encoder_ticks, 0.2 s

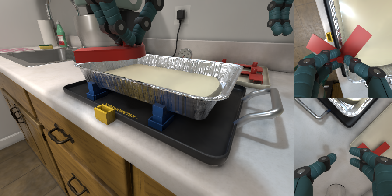R joints 101 74 -74 92 103 -94 33, 502 -287 146, 1 0 -100, 99 15 1, 24, tips 0 -21 145, 12 20 146, -12 20 146. L joints 105 41 -66 102 -81 98 33, 413 22 136, 2 1 -100, 62 -78 0, 3, tips 0 9 145, 12 -13 146, -12 -10 146. Torso joints 468. Base. Head 0 26. Camera 199 0 139, 90 0 -43, 0 -100 0
3201,2887,1205,3099,3223,975,2424,24,0,-21,145,12,20,146,-12,20,146,3239,2515,1302,3211,1130,3165,2427,3,0,9,145,12,-13,146,-12,-10,146,468,0,0,2048,2049,2341

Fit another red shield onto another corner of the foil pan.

3197,2818,1200,2952,3193,969,2342,24,0,-22,145,12,19,145,-12,20,146,3239,2515,1302,3211,1130,3165,2427,0,0,2,142,12,-3,142,-12,-5,144,468,0,0,2048,2050,2341
